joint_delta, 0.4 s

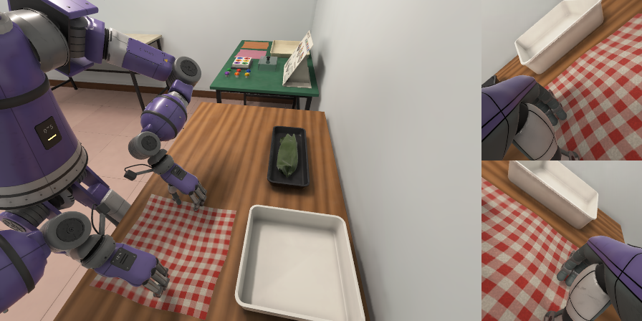R joints 45 63 -78 129 2 -67 85, 336 -195 832, 0 0 -100, 100 -3 0, 46, tips 15 17 124, 21 77 126, 4 78 125, -13 78 122. L joints 77 32 -111 121 10 -79 101, 348 33 831, 0 0 -100, -99 13 0, 47, tips 15 -16 125, 21 -77 125, 4 -78 125, -12 -78 122. Torso joints 497. Base. Camera 590 -372 1395, -13 74 -66, 99 17 0

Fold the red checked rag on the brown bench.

R488496499461486536505488t500505500i500491500m500492500r500492500 L481489498463484521502488t500494500i500507500m500508500r500509500 B500500500
